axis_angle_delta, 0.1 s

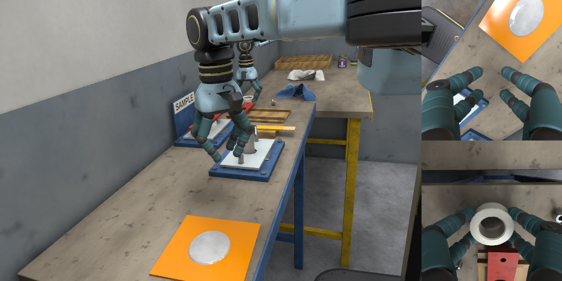R 488 -453 29, 0 0 -100, -100 10 0, 41, tips 19 -29 130, 19 29 131, -19 29 131, -19 -28 130. L 393 300 135, 0 0 -100, 82 58 -1, 23, tips 19 20 131, 19 -20 131, -19 -20 131, -19 20 131. Base. Camera 235 839 378, 30 -88 -37, -95 -28 -10

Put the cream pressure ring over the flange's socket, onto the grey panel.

right position: -0.3 1.7 4.7; gripper: 2.7; thumb: 0.0 1.2 -0.2; index: 0.0 -1.8 -0.4; middle: 0.0 -1.8 -0.4; ring: 0.0 1.7 -0.4
left position: 0.0 0.0 0.0; gripper: 2.4; thumb: 0.0 0.0 0.1; index: 0.0 0.0 0.0; middle: 0.0 0.0 0.0; ring: 0.0 0.0 0.0
